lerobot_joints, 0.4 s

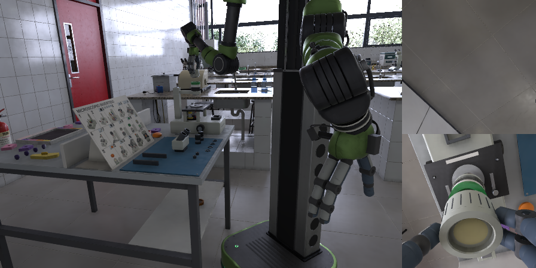R joints 81 5 123 -35 -103 -131, 89 -629 366, 3 -4 -100, 82 57 0, 47, tips 0 -32 145, 12 32 147, -12 32 147. L joints 41 33 50 -27 -113 -45, 443 593 176, 0 0 -100, -100 0 0, 126, tips 0 75 145, 12 -74 147, -12 -74 147. Torso joints 819. Base. Camera 889 856 438, -47 -84 -27, -87 50 -4
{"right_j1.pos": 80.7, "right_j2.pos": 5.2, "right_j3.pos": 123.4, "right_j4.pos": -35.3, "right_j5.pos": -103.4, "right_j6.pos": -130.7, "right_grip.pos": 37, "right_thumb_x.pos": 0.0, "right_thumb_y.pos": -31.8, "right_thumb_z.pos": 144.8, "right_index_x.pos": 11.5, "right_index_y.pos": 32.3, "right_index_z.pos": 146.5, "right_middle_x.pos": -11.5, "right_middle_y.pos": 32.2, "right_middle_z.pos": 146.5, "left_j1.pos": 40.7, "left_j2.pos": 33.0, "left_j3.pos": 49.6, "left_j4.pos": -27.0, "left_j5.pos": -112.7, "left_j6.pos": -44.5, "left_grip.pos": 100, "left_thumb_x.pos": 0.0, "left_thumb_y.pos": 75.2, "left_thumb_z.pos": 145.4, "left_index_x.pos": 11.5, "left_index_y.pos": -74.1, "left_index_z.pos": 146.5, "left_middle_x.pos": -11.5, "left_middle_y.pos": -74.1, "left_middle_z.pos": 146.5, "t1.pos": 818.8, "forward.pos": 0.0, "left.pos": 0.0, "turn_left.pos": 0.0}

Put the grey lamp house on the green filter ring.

{"right_j1.pos": 81.6, "right_j2.pos": 4.2, "right_j3.pos": 122.0, "right_j4.pos": -33.8, "right_j5.pos": -101.7, "right_j6.pos": -129.6, "right_grip.pos": 26, "right_thumb_x.pos": 0.0, "right_thumb_y.pos": -10.7, "right_thumb_z.pos": 138.5, "right_index_x.pos": 11.5, "right_index_y.pos": 13.4, "right_index_z.pos": 141.7, "right_middle_x.pos": -11.5, "right_middle_y.pos": 13.8, "right_middle_z.pos": 141.7, "left_j1.pos": 40.8, "left_j2.pos": 33.0, "left_j3.pos": 49.6, "left_j4.pos": -27.0, "left_j5.pos": -112.7, "left_j6.pos": -44.5, "left_grip.pos": 100, "left_thumb_x.pos": 0.0, "left_thumb_y.pos": 75.2, "left_thumb_z.pos": 145.4, "left_index_x.pos": 11.5, "left_index_y.pos": -74.1, "left_index_z.pos": 146.5, "left_middle_x.pos": -11.5, "left_middle_y.pos": -74.1, "left_middle_z.pos": 146.5, "t1.pos": 818.9, "forward.pos": 0.1, "left.pos": 0.1, "turn_left.pos": 0.0}
